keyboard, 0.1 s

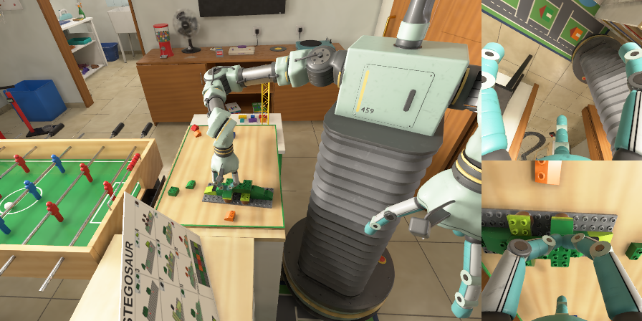R -77 630 647, -1 100 -1, -80 0 60, 68, tips 0 -7 145, 5 5 145, -98 57 126. L 273 368 221, 0 100 0, -84 0 54, 142, tips 0 82 147, 71 -41 147, -71 -41 147. Base. Camera 708, -3 62 78, 100 5 0

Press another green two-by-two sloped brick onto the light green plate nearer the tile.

R> s1 z5 thumb 0 0 1 index 1 -1 0
